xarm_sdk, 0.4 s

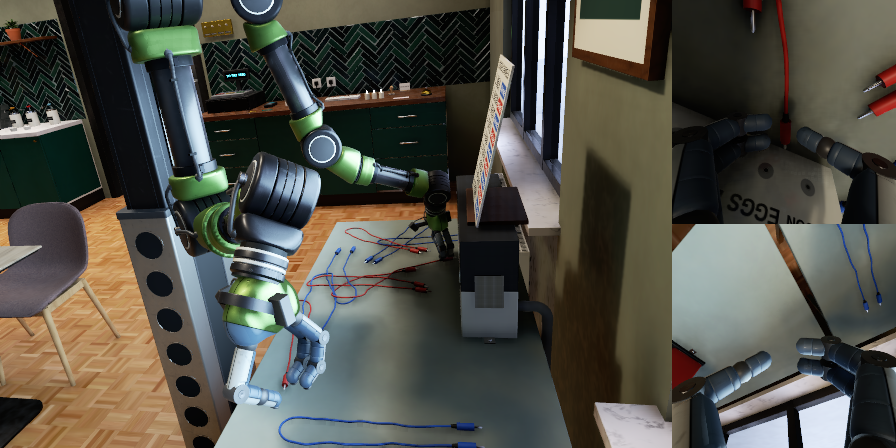R 320 -537 297, 15 -6 -99, 47 88 2, 24, tips 0 -21 129, 12 20 130, -12 20 131. L 475 401 18, 14 -10 -99, -30 94 -14, 24, tips 0 21 130, 12 -20 131, -12 -21 131. Base. Camera 512 -962 679, -24 90 -36, 97 21 -11
right.set_servo_cartesian([320.3, -536.9, 297.5, 178.8, 9.1, 151.9])
right.set_gripper_position(163)
right.move_thumb(0.0, -21.1, 129.3)
right.move_index(11.5, 20.2, 130.4)
right.move_middle(-11.5, 20.2, 130.5)
left.set_servo_cartesian([474.7, 401.2, 18.5, -172.2, 6.0, -161.5])
left.set_gripper_position(164)
left.move_thumb(0.0, 21.2, 129.7)
left.move_index(11.5, -19.9, 130.7)
left.move_middle(-11.5, -20.6, 130.9)
base.move(0.0, 0.0, 0.0)

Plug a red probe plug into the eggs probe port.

right.set_servo_cartesian([320.5, -536.8, 297.4, 178.8, 9.0, 151.9])
right.set_gripper_position(166)
right.move_thumb(0.0, -21.4, 130.0)
right.move_index(11.5, 20.5, 130.5)
right.move_middle(-11.5, 20.5, 130.6)
left.set_servo_cartesian([473.2, 400.9, 0.8, -171.7, 7.1, -156.2])
left.set_gripper_position(160)
left.move_thumb(0.0, 20.7, 129.0)
left.move_index(11.5, -19.8, 130.7)
left.move_middle(-11.5, -21.3, 130.8)
base.move(-0.1, 0.0, 0.0)
